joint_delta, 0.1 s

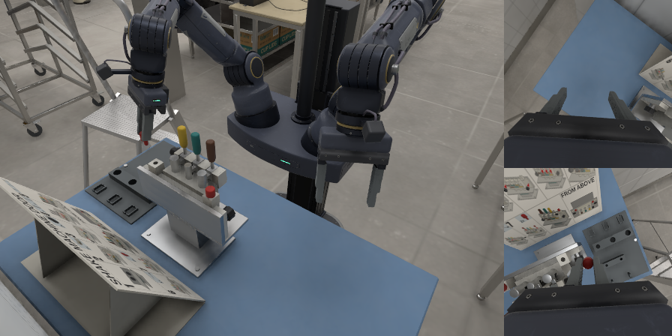R joints -2 38 40 69 -52 86 60, 562 -105 242, 24 -9 -97, -34 -94 0, 19. L joints -12 10 -18 83 -26 68 28, 496 367 267, 29 17 -94, 50 -86 0, 80. Torso joints 500. Base. Camera 941 491 710, -60 -45 -66, -60 80 0

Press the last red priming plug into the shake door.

R433567498405468538511481 L500500500498501502499500 T499 B500500500
